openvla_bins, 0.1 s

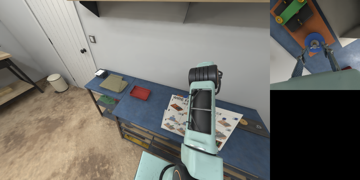R 500 52 809, 0 70 71, -70 51 -50, 50. Base. Camera 1544, 0 -70 -71

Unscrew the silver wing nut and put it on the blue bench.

128 128 128 128 158 159 92 128 128 128
